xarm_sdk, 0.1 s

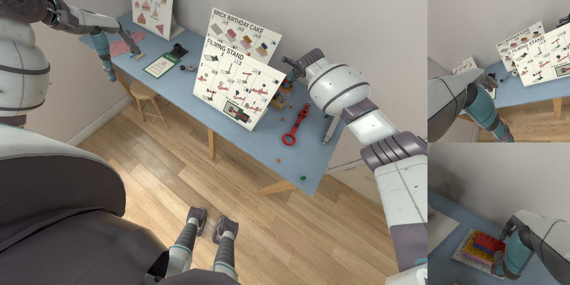R 929 -195 52, 4 7 -100, 94 -35 1, 17, tips 24 32 133, 26 83 135, 9 55 84. L 493 449 347, 0 0 -100, -100 0 0, 119, tips 21 14 152, 30 -130 154, 6 -130 154. Base. Camera 162 19 679, 39 13 -91, 31 -95 0
right.set_servo_cartesian([928.9, -194.5, 52.3, 179.6, -4.6, 69.8])
right.set_gripper_position(120)
right.move_thumb(23.7, 31.9, 133.2)
right.move_index(25.9, 83.3, 135.1)
right.move_middle(8.9, 55.0, 84.0)
left.set_servo_cartesian([493.3, 448.9, 347.0, 180.0, 0.0, -90.0])
left.set_gripper_position(850)
left.move_thumb(21.4, 13.5, 151.9)
left.move_index(29.9, -129.6, 153.6)
left.move_middle(5.8, -130.1, 154.5)
base.move(0.0, 0.0, 0.0)

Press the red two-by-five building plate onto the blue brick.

right.set_servo_cartesian([928.9, -194.5, 58.0, 179.6, -4.6, 69.8])
right.set_gripper_position(118)
right.move_thumb(23.7, 32.0, 133.1)
right.move_index(25.9, 83.2, 135.5)
right.move_middle(8.8, 54.5, 91.5)
left.set_servo_cartesian([493.3, 448.9, 346.6, 179.9, -0.1, -90.0])
base.move(0.1, 0.1, 0.0)
